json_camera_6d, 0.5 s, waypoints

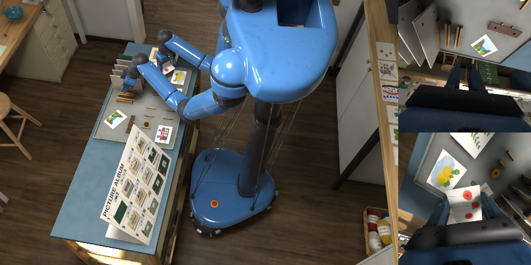R -177 -357 1916, -5 49 87, -77 54 -35, 71. L -367 -220 1736, -48 44 76, -9 84 -54, 22. Base. Camera 1510, 1 -54 -84
{"right": {"position": [-0.177, -0.357, 1.916], "rotation": [0.640, 0.686, -0.346, -0.767, 0.540, -0.347], "gripper": 0.071}, "left": {"position": [-0.367, -0.220, 1.736], "rotation": [0.874, 0.328, 0.360, -0.093, 0.837, -0.539], "gripper": 0.022}, "base": [0.000, 0.000, 0.000]}

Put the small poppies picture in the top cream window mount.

{"right": {"position": [-0.196, -0.456, 2.010], "rotation": [0.963, 0.239, -0.127, -0.270, 0.814, -0.514], "gripper": 0.069}, "left": {"position": [-0.338, -0.300, 1.794], "rotation": [0.866, 0.379, 0.327, -0.162, 0.829, -0.535], "gripper": 0.022}, "base": [0.000, 0.000, 0.000]}
